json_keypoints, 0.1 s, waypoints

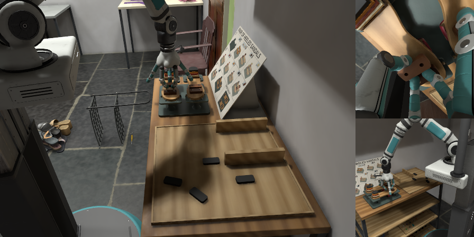R 494 278 910, 0 0 -100, -22 -98 0, 26, tips 0 -21 147, 94 -30 144, 12 16 147, -12 17 146, -97 -32 142. Base. Camera 297 -762 1442, 17 81 -56, 97 -24 -4
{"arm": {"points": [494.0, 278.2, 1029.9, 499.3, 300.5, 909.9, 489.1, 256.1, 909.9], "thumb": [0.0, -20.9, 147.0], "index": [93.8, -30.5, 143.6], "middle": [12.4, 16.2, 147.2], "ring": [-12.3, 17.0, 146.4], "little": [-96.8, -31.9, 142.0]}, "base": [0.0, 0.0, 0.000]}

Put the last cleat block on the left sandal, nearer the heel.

{"arm": {"points": [494.3, 277.7, 1023.7, 497.0, 292.8, 903.7, 490.2, 262.8, 903.7], "thumb": [0.0, -13.0, 143.1], "index": [93.7, -30.4, 143.6], "middle": [12.0, 9.2, 144.7], "ring": [-11.9, 12.0, 144.7], "little": [-99.4, -32.8, 140.1]}, "base": [-0.2, 0.1, 0.000]}
